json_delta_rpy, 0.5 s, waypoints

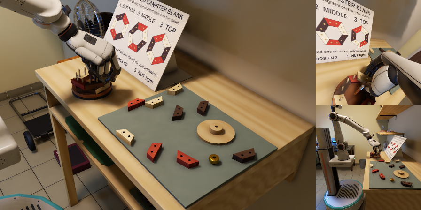R 526 -40 73, 13 13 -98, 72 -69 1, 22, tips 22 44 176, 34 87 178, 9 87 177, -14 61 80, -31 59 73. Base. Camera 67 -967 661, 50 65 -57, 80 -60 2

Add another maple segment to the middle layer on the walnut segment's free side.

{"arm": {"position": {"x": -0.8, "y": -1.2, "z": -9.0}, "rotation": {"roll": -0.1, "pitch": 0.0, "yaw": 0.0}, "grip": 0.05, "thumb": {"thumb_x": 0.2, "thumb_y": 9.2, "thumb_z": -2.2}, "index": {"index_x": -0.8, "index_y": -3.2, "index_z": -0.9}, "middle": {"middle_x": 0.5, "middle_y": -3.8, "middle_z": -1.5}, "ring": {"ring_x": -0.2, "ring_y": 0.4, "ring_z": -0.4}, "little": {"little_x": 0.8, "little_y": -0.2, "little_z": 0.6}}, "base": {"forward": 0.0, "left": -0.2, "turn_left": 0.0}}
